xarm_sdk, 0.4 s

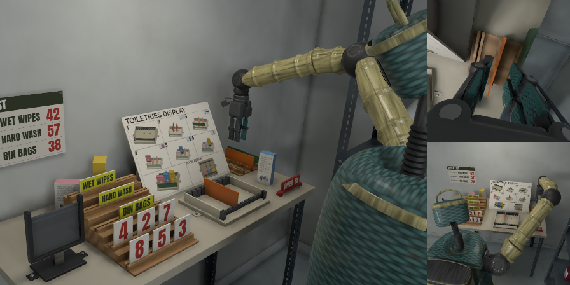R 886 -448 133, 0 0 -100, 8 -100 0, 30. Base. Camera -192 776 659, 66 -67 -33, -69 -72 7
arm.set_servo_cartesian([885.7, -448.1, 133.3, 180.0, 0.2, 4.4])
arm.set_gripper_position(228)
base.move(0.0, 0.0, 0.0)

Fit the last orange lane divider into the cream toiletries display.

arm.set_servo_cartesian([865.5, -447.9, 91.6, 179.9, 0.1, 4.6])
base.move(0.2, 0.0, 0.0)
